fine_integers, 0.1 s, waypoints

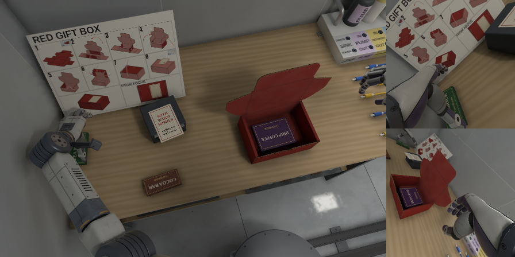R 503 -222 228, 15 12 -98, 78 60 19, 36, tips 15 21 124, 21 72 125, 3 73 125, -12 73 122, -27 75 109. L 635 592 56, 0 0 -100, -98 18 -1, 96, tips 15 27 115, 21 -119 116, 4 -120 116, -13 -121 113, -29 -117 93. Base. Camera 251 338 921, 36 -9 -93, -23 -97 0
50344,-22228,22778,13406,27393,2660,3585,1483,2141,12434,2083,7187,12530,348,7264,12546,-1232,7341,12190,-2702,7537,10918,63454,59195,5648,-20145,24078,-79,9600,1496,2656,11486,2131,-11926,11562,401,-12042,11638,-1259,-12116,11269,-2856,-11694,9250,0,0,0

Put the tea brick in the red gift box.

50450,-22194,22755,13400,27426,2609,3570,1502,2165,12472,2131,7208,12541,441,7228,12543,-1234,7329,12190,-2708,7518,10919,63245,59656,4748,-20185,24078,-7,9600,1503,2642,11536,2135,-11942,11554,401,-12094,11545,-1263,-12035,11263,-2859,-11680,9263,-2,-12,-6
